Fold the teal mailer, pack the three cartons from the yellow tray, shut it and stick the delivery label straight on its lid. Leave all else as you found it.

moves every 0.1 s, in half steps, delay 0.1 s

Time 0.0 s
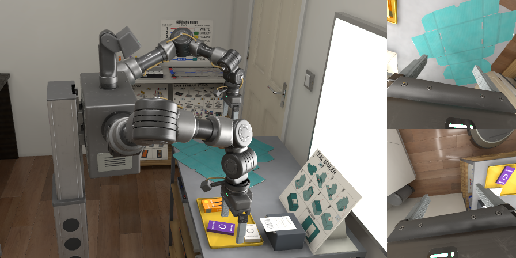C525 R538693492500600500472500596110e483602471 L552697692500600500472500596110e494614711

hold
R500494500 L500494500
R500482500e500482500 L500482500e500482500
R500466500e500466500 L500466500e500466500
R498452501e498454501 L498452501e500454500
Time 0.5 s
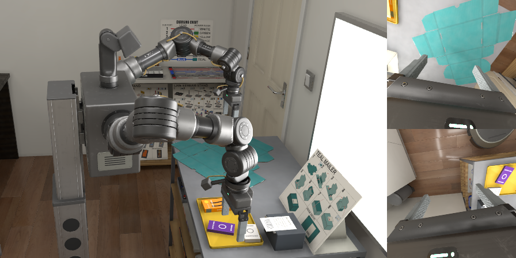C525 R538692492500600500472500596110e483601471 L552695692500600500472500596110e494612711

R497446500e497452502 L498446501e499452498
R500450500e498454501 L500450500e499454498
R500456500e500456500 L500456500e500456500
R500458500e500456500 L500458500e500458500
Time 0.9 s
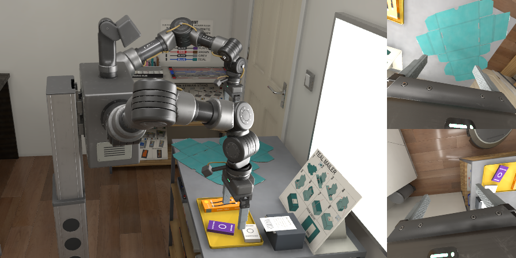C525 R538680492500600500472500596110e483591471 L552684692500600500472500596110e494603711

R500458500e500456500 L500458500e500456500
R500460500e502460499 L500460500e501458502
R498470501e505466496 L498470501e502464503
hold
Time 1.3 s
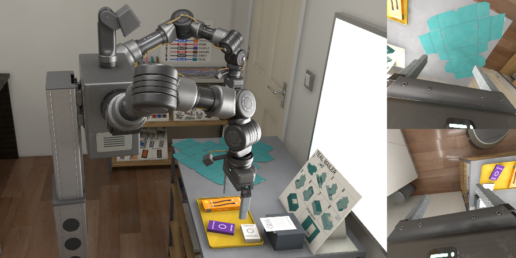C525 R538672492500600500472500596110e483582471 L552675692500600500472500596110e494594711

hold
hold
hold
hold
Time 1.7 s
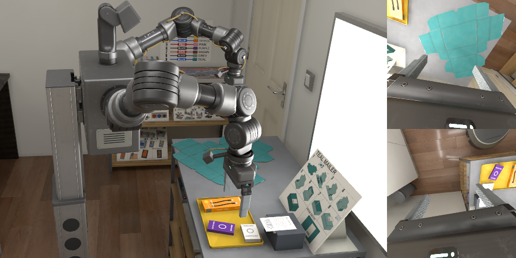C525 R538671492500600500472500596110e483580471 L552675692500600500472500596110e494591711

hold
B500500504
B500500512
B500500522
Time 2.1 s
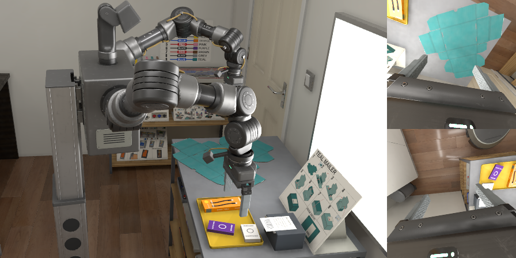C525 R538671493500600500472500596110e484580471 L552674692500600500472500596110e494591711

B500500531
R501498504 L498500504 B500500540
B500500547
L498500504 B500500554
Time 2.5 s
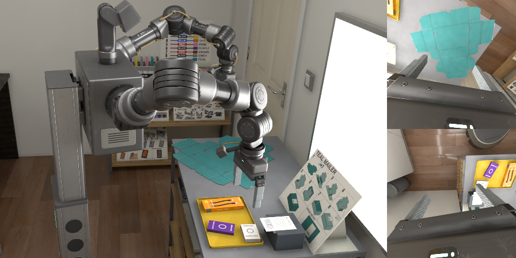C525 R549671505500600500463500593110e494580477 L542674705500600500463500593110e484591717

R501498502 B500500561
B500500567
L498500501 B500500573
B500500577
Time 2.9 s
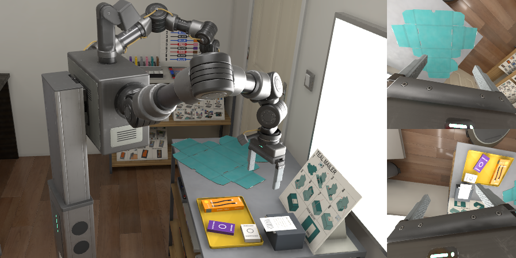C525 R564671530500600500447500585110e515580492 L522674726500600500447500585110e464591727

B500500581
B500500583
R498500501 L497498500 B500500586
B500500587
